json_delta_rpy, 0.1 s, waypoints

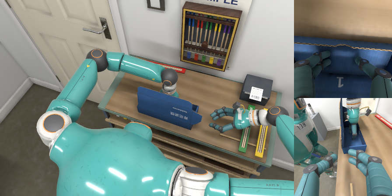R 362 -240 981, -10 84 -53, 99 2 -14, 26, tips 0 -22 146, 12 21 146, -12 21 146. L 410 -21 877, -5 0 -100, 2 -100 0, 60, tips 0 38 145, 12 -39 145, -12 -38 146. Base. Camera -128 -234 1855, 48 29 -83, 39 -92 -9

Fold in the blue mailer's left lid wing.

{"right": {"position": {"x": -28.1, "y": -3.6, "z": 0.7}, "rotation": {"roll": -0.4, "pitch": 0.2, "yaw": 0.0}, "grip": 0.20, "thumb": {"thumb_x": 0.0, "thumb_y": -0.3, "thumb_z": 0.1}, "index": {"index_x": 0.0, "index_y": -0.1, "index_z": 0.3}, "middle": {"middle_x": 0.0, "middle_y": -0.5, "middle_z": 0.3}}, "left": {"position": {"x": 0.0, "y": 1.6, "z": -10.4}, "rotation": {"roll": -0.3, "pitch": 0.5, "yaw": -0.1}, "thumb": {"thumb_x": 0.0, "thumb_y": 1.4, "thumb_z": 0.4}, "index": {"index_x": 0.0, "index_y": 1.4, "index_z": 1.1}, "middle": {"middle_x": 0.0, "middle_y": 0.7, "middle_z": 0.3}}, "base": {"forward": 0.4, "left": 0.0, "turn_left": 0.0}}
